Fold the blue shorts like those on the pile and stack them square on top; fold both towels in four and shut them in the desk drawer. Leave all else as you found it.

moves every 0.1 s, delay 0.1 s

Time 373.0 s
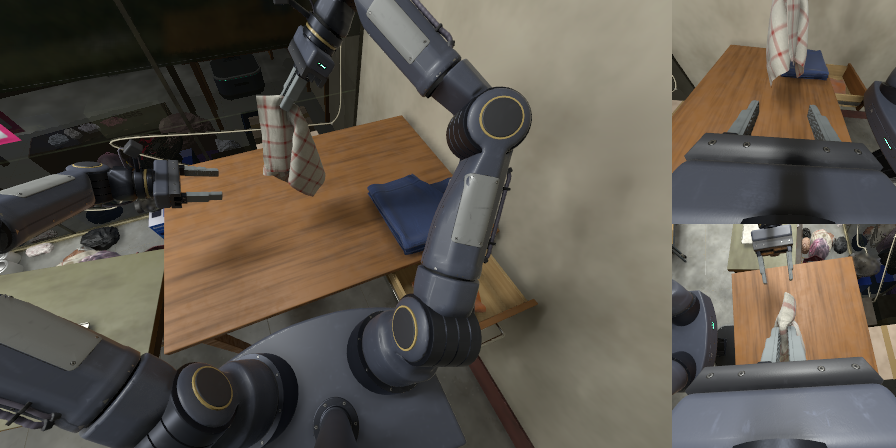C557 R472576372441579480468500595011e559561334 L428616354586538534536500407070e392554268 E483557

hold
hold
hold
hold
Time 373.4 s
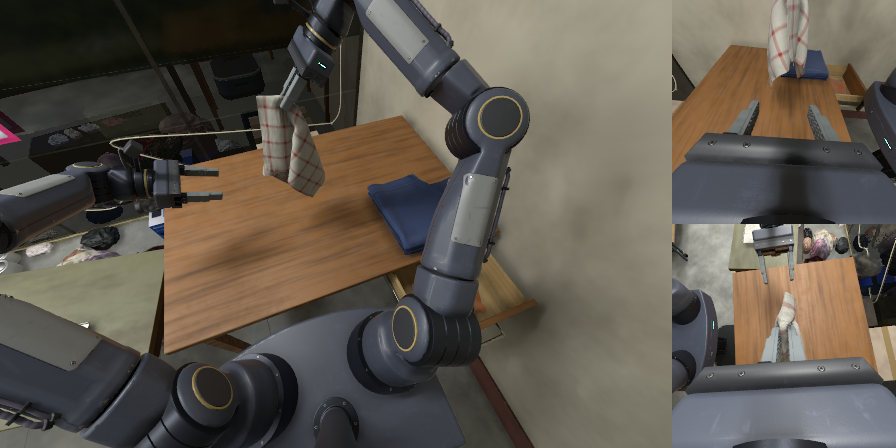C557 R472576372442579480467500595011e559561334 L428616354586538534536500407070e392554268 E483557

hold
hold
hold
hold
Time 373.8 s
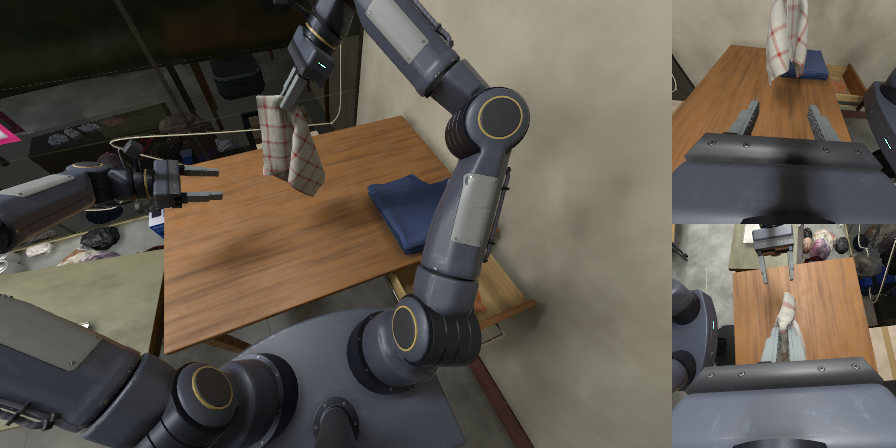C557 R472576372442579480468500595011e559561334 L428616354586538534536500407070e392554268 E483557

hold
hold
hold
hold
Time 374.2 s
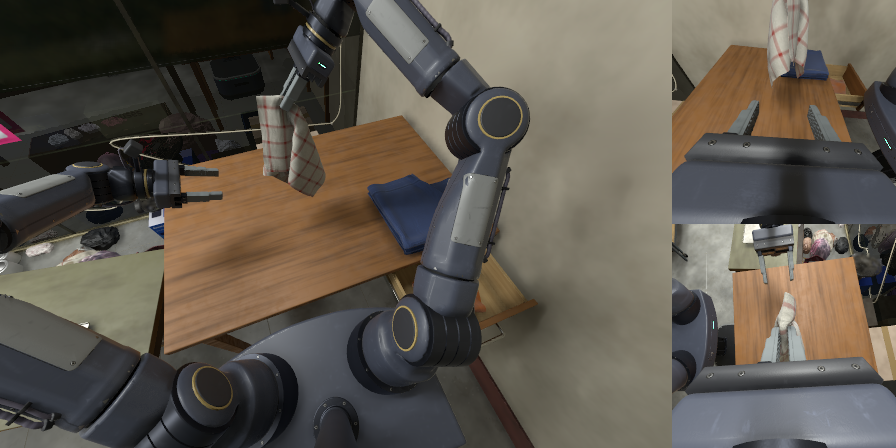C557 R472576372442579480468500595011e559561334 L428616354586538534536500407070e392554268 E483557

hold
hold
hold
hold
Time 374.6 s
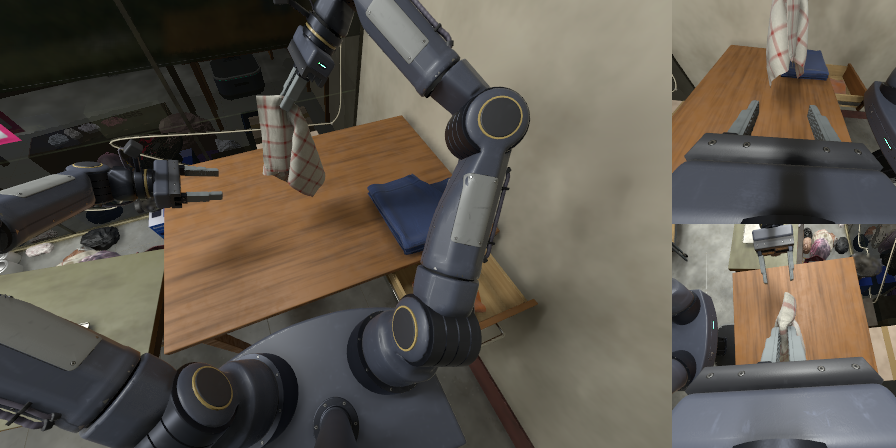C557 R472576372442579480468500595011e559561334 L428616354586538534536500407070e392554268 E483557

hold
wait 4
L505498500500501500497
L511497502500501500490
L518495504500500500500
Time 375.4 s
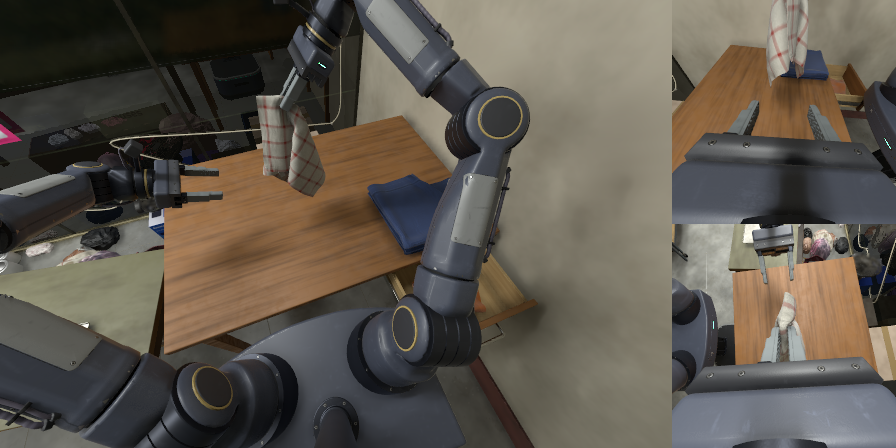C557 R472576372442579480468500595011e559561334 L429616354586538533536500407070e393554268 E483557

L524493506500500500483
L528492507
L530493508500500500495e511495507
L529494507
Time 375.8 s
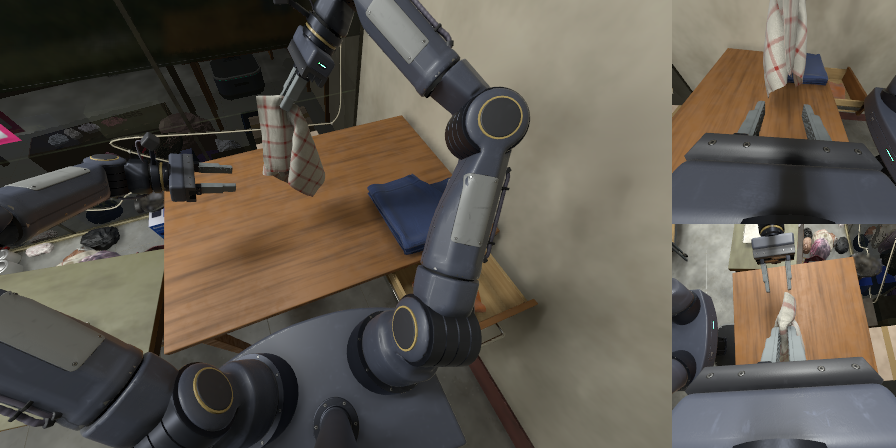C557 R472576372442579480468500595011e559561334 L438613357587537533535500406053e395553269 E483557

L528495507500499500497
L526496508
L525497508
L525497508
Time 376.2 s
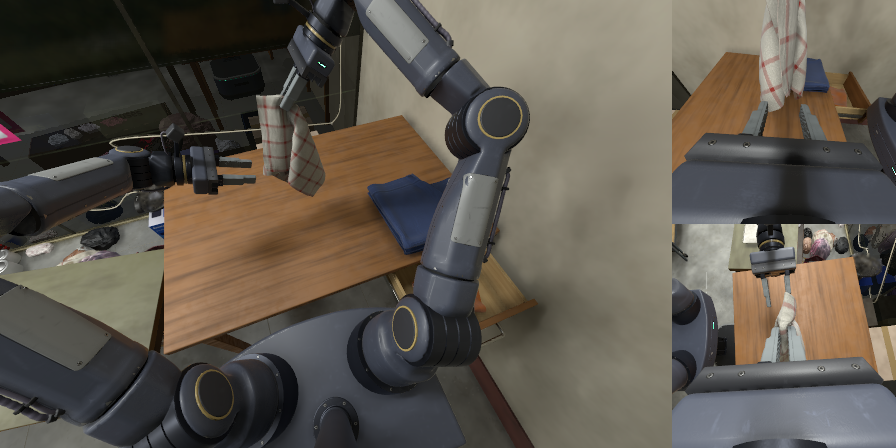C557 R472576372442579480468500595011e558561334 L450612360586538534536500407045e399551272 E483557

L524498507500500500497
L518499505
L512499503
L506499501
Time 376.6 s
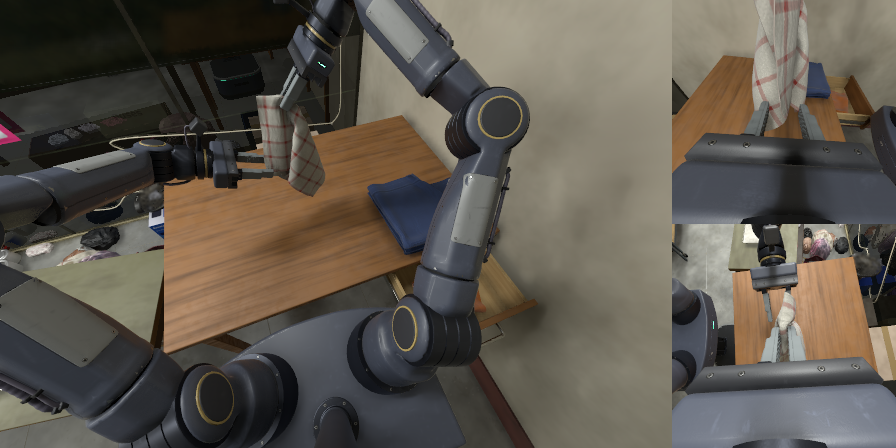C557 R472576372442579480468500595011e558561334 L460611364586538533536500407042e401551276 E483557

hold
hold
hold
hold
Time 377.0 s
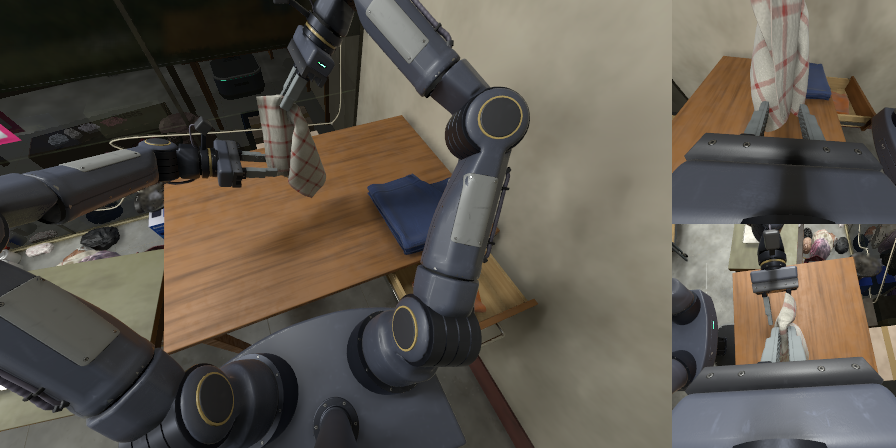C557 R472576372442579480468500595011e558561334 L462611364586538533536500407042e402551276 E483557

hold
hold
hold
hold
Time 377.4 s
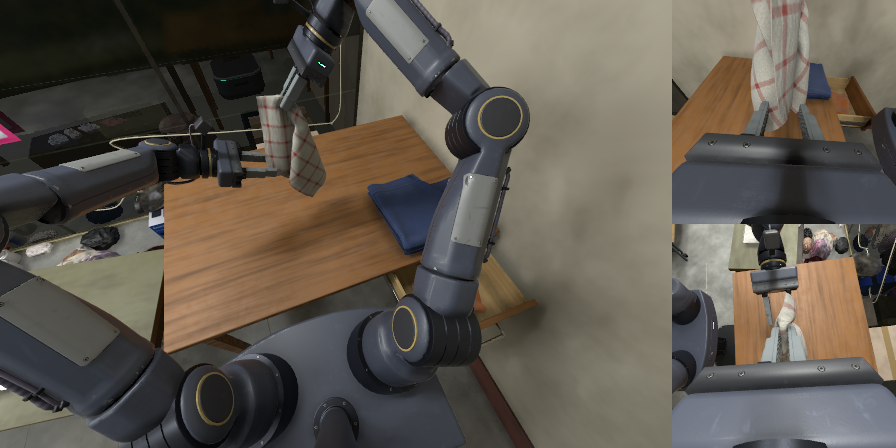C557 R472576372442579480468500595011e558561334 L461611364586538533536500407042e402551276 E483557

hold
hold
hold
hold
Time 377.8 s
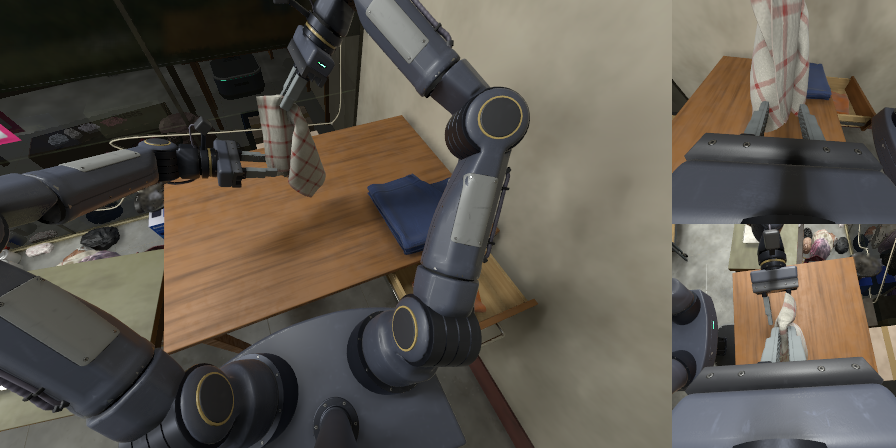C557 R472576372442579480468500595011e558561334 L461611364586538533536500407042e402551276 E483557

hold
hold
hold
hold
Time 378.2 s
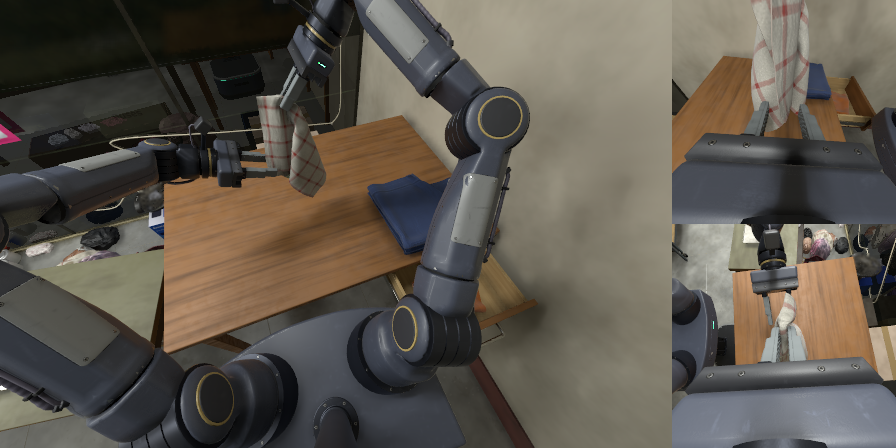C557 R472576372442579480468500595011e558561334 L461611364586538533536500407042e402551276 E483557

hold
hold
hold
hold
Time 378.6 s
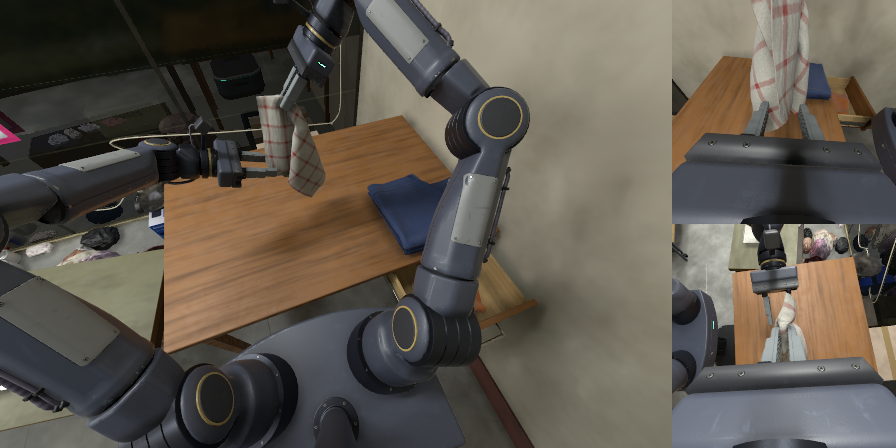C557 R472576372442579480468500595011e558561334 L461611364586538533536500407042e402551276 E483557

hold
hold
hold
L500499499500500500497
hold
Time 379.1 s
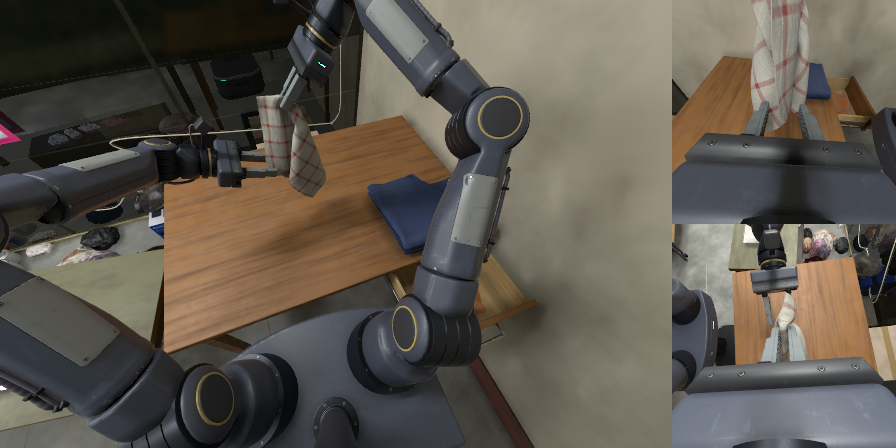C557 R472576372442579480468500595011e558561334 L461611364586538533536500407042e402551276 E483557

hold
L500499499500500500494
hold
hold
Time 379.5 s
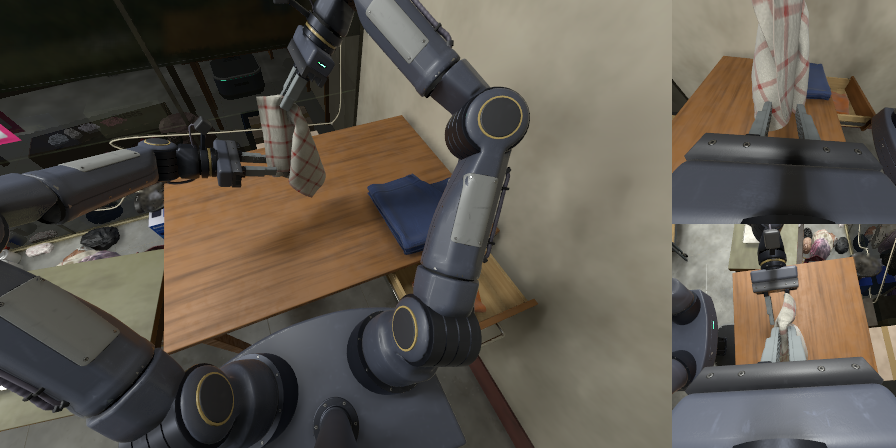C557 R472576372442579480468500595011e558561334 L461611365586538533536500407033e402551276 E483557

L501500499501500500492
hold
L500500498
hold
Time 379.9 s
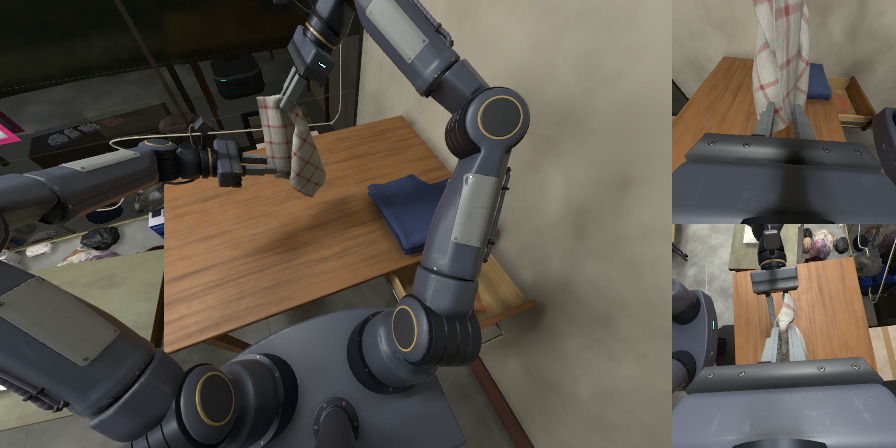C557 R472576372442579480468500595011e558561334 L461611365586537534536500407025e401551276 E483557

L500499499500500500490
hold
hold
hold
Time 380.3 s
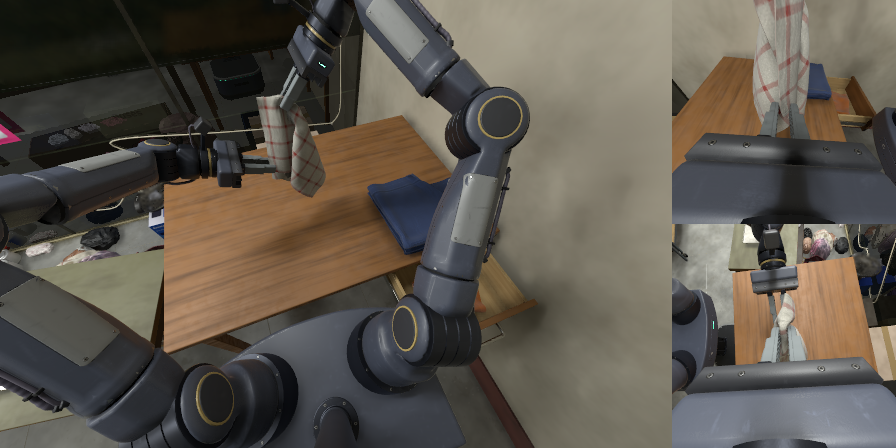C557 R472576372442579480468500595011e558561334 L461611364586537534536500407015e401551276 E483557

L500500499500500500492
L500500499500500500492
L500499499500500500504
hold
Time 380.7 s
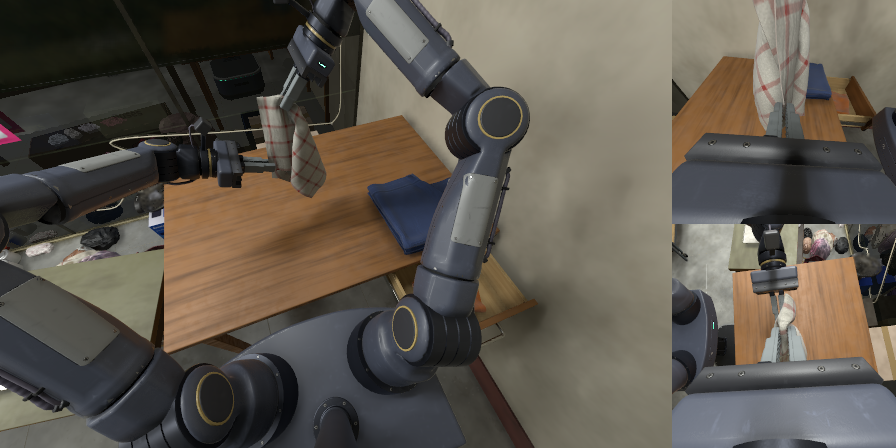C557 R472576372442579480468500595011e558561334 L461611364586537534536500407005e401551276 E483557

L500499499500500500495
hold
hold
hold
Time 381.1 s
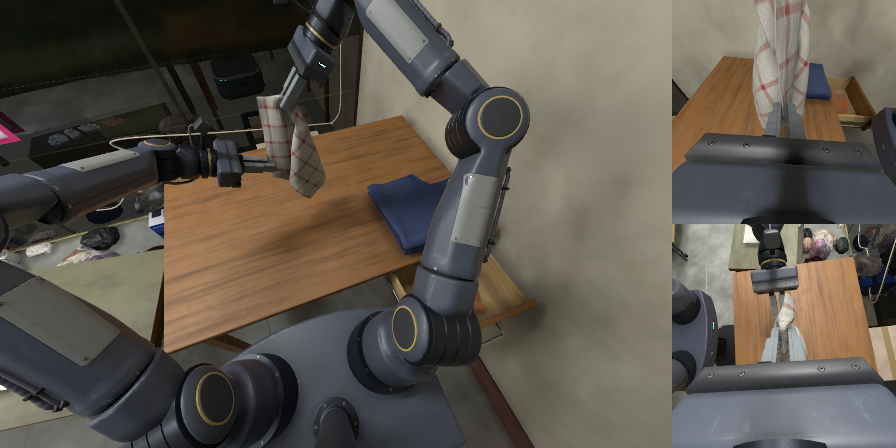C557 R472576372442579480468500595011e558561334 L461611365587537534536500407004e401551276 E483557

hold
hold
hold
hold
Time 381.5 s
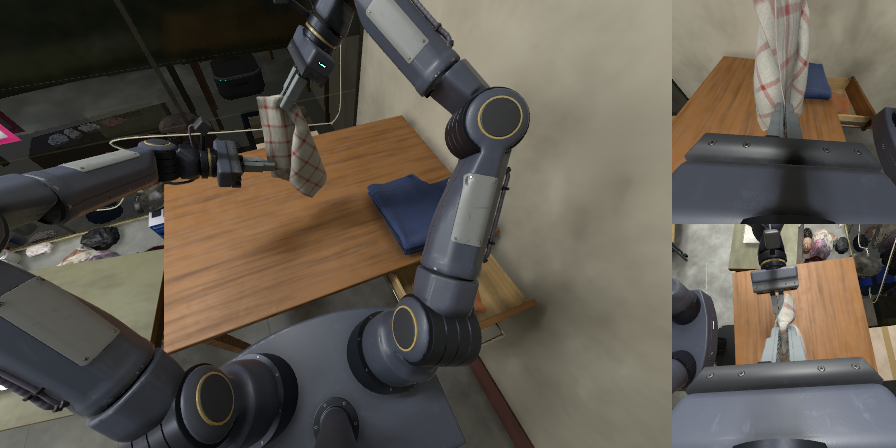C557 R472576372442579480468500595011e558561334 L461611365586537534536500407002e401551276 E483557

hold
hold
hold
hold
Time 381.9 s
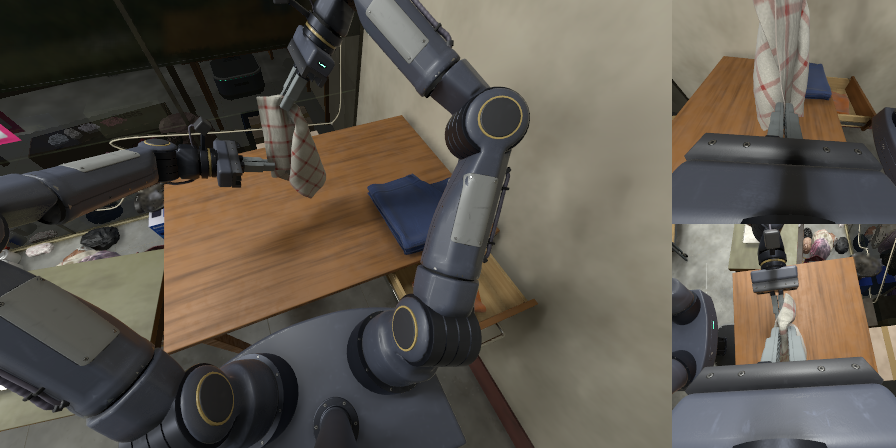C557 R472576372442579480468500595011e558561334 L461611365586537534536500407002e401551276 E483557

hold
hold
hold
hold
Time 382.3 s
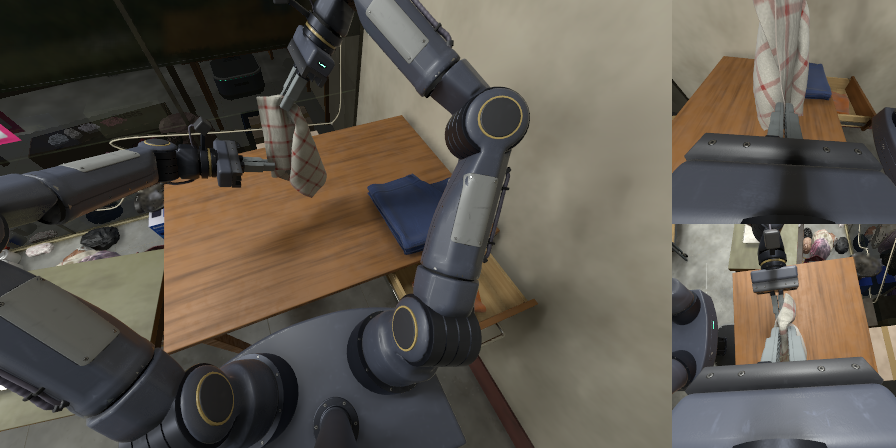C557 R472576372442579480468500595011e558561334 L461611365586537534536500407002e401551276 E483557

hold
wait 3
R501500499 L500499498500500501500
R501501499499501499500 L498499498500500502500
R500502500498503498500 L496499499499500503500
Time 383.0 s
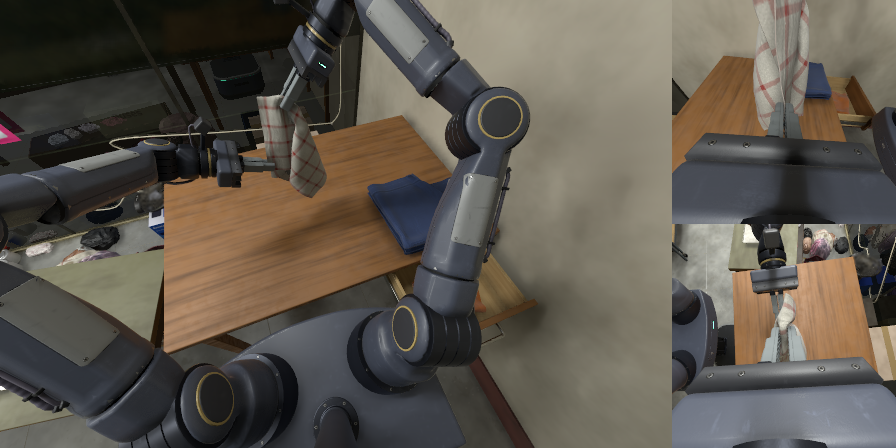C557 R472576372442579480468500595011e559561334 L461611364586538534536500407002e402551276 E483557

R500503501497505498500 L494499499498500504500
R501504501495506498500 L492498498498500505500
R501504501494506498500 L491498498498500506500
R500505502494507498500 L490498499498500507500
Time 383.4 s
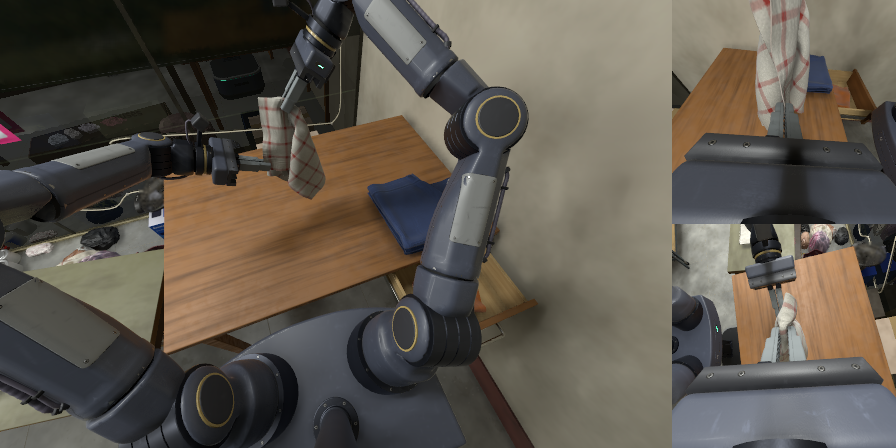C557 R473578373443579479475507597011e558561334 L458611364583544533536500407002e403550275 E483557

R500506502494508499500e501506505 L490498499497501507500
R501507502493508499500e501507505 L490498498497501507500
R501507503492508499500 L490498498497500508500
R500506502492508499500 L491498498497500508500
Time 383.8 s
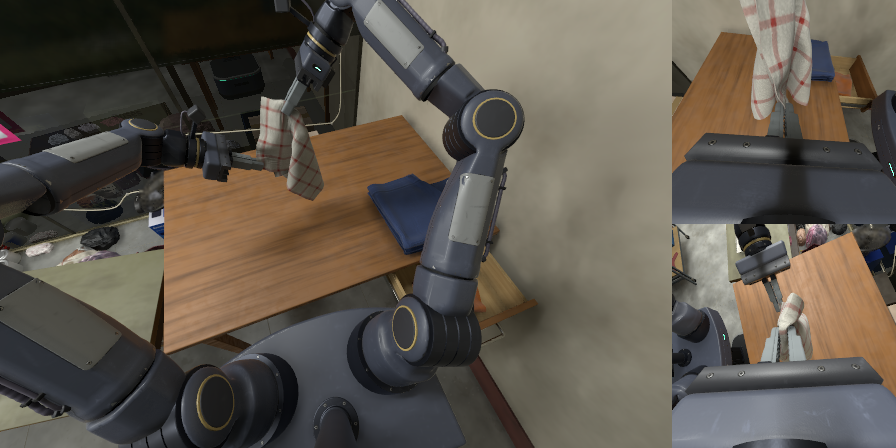C557 R473581374442578478486518597011e558563335 L453610364578554530536500407002e405547274 E483557

R500506502493507500500 L492498499497500507500
R500506502493507500500 L492498499498500507500
R499506502493507500500 L492498499498500507500
R499506501492507501500 L493498499497500507500
